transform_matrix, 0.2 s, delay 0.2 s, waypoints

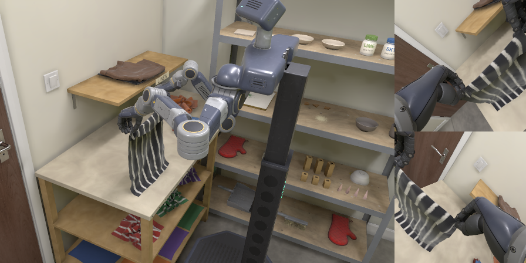R 447 49 1145, 10 3 -99, 97 22 10, 0, tips 14 41 124, 22 50 125, 6 44 123, -13 47 122, -27 49 109. L 443 275 1144, 10 -2 -99, -97 23 -10, 0, tips 15 -43 122, 21 -56 125, 5 -56 124, -12 -52 122, -28 -55 109. Base. Camera -208 1265 1837, 30 -81 -50, -92 -39 7
right matrix: -0.225 0.969 0.100 0.447 0.974 0.223 0.026 0.049 0.003 0.104 -0.995 1.145; gripper: 0.000; thumb: 0.014 0.041 0.124; index: 0.022 0.050 0.125; middle: 0.006 0.044 0.123; ring: -0.013 0.047 0.122; little: -0.027 0.049 0.109
left matrix: -0.232 -0.968 0.098 0.443 -0.973 0.231 -0.023 0.275 0.000 -0.100 -0.995 1.144; gripper: 0.000; thumb: 0.015 -0.043 0.122; index: 0.021 -0.056 0.125; middle: 0.005 -0.056 0.124; ring: -0.012 -0.052 0.122; little: -0.028 -0.055 0.109
base: 0.000 0.000 0.000

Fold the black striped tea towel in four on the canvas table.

right matrix: -0.224 0.968 0.111 0.445 0.975 0.223 0.022 0.049 -0.003 0.113 -0.994 1.146; thumb: 0.020 0.077 0.104; index: 0.018 0.027 0.113; middle: 0.005 0.037 0.119; ring: -0.013 0.046 0.122
left matrix: -0.236 -0.966 0.106 0.442 -0.972 0.234 -0.029 0.276 0.003 -0.110 -0.994 1.144; thumb: 0.015 -0.046 0.121; index: 0.021 -0.053 0.123; middle: 0.004 -0.056 0.124; ring: -0.012 -0.054 0.122; little: -0.027 -0.056 0.109
